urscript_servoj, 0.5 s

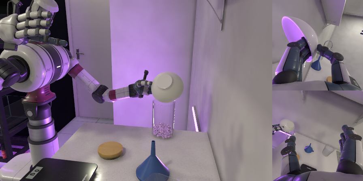R joints 143 106 93 130 88 55 -93, 438 -430 464, 98 20 -9, 22 -89 40, 126, tips 0 -75 145, 23 74 147, 0 74 147, -23 74 147. L joints 44 8 146 81 -49 -22 16, 680 -73 234, 48 -78 40, -87 -38 30, 0, tips 0 5 142, 23 -16 147, 0 -10 146, -23 -14 145. Torso joints 225. Camera 782 -1002 487, -18 94 -29, 98 18 0
servoj([2.4931, 1.8472, 1.6253, 2.2712, 1.5414, 0.9664, -1.6208]) # right
rq_move(0) # right
set_thumb([0.000, -0.075, 0.145]) # right
set_index([0.023, 0.074, 0.147]) # right
set_middle([0.000, 0.074, 0.147]) # right
set_ring([-0.023, 0.074, 0.147]) # right
servoj([0.7726, 0.1387, 2.5402, 1.4161, -0.8514, -0.3897, 0.2863]) # left
rq_move(255) # left
set_thumb([0.000, 0.005, 0.142]) # left
set_index([0.023, -0.016, 0.147]) # left
set_middle([0.000, -0.010, 0.146]) # left
set_ring([-0.023, -0.014, 0.145]) # left
set_torso([0.225])

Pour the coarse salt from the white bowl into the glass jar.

servoj([2.4934, 1.8484, 1.6258, 2.2719, 1.5423, 0.9669, -1.6214]) # right
servoj([0.8981, 0.2510, 2.3572, 1.4596, -0.7725, -0.2686, 0.2907]) # left
set_thumb([0.000, -0.019, 0.127]) # left
set_index([0.023, 0.004, 0.139]) # left
set_middle([0.000, 0.008, 0.138]) # left
set_ring([-0.023, -0.003, 0.141]) # left
